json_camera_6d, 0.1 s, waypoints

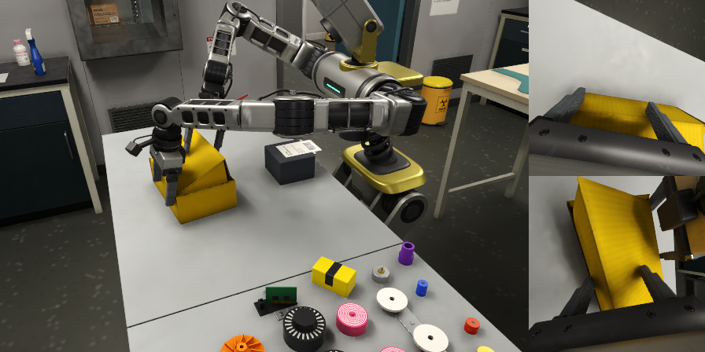R -170 -68 1115, -21 97 16, -83 -9 -55, 75. L -255 32 1041, -18 84 51, -47 -53 71, 100. Base. Camera 623, -2 -86 -51
{"right": {"position": [-0.170, -0.068, 1.115], "rotation": [0.520, 0.246, -0.818, -0.828, -0.090, -0.553], "gripper": 0.075}, "left": {"position": [-0.255, 0.032, 1.041], "rotation": [-0.865, 0.108, -0.490, -0.467, -0.531, 0.707], "gripper": 0.100}, "base": [0.000, 0.000, 0.000]}

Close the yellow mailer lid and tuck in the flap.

{"right": {"position": [-0.152, -0.069, 1.125], "rotation": [0.516, 0.244, -0.821, -0.835, -0.073, -0.546], "gripper": 0.080}, "left": {"position": [-0.254, 0.032, 1.042], "rotation": [-0.866, 0.107, -0.489, -0.465, -0.533, 0.707], "gripper": 0.100}, "base": [0.000, 0.000, 0.000]}
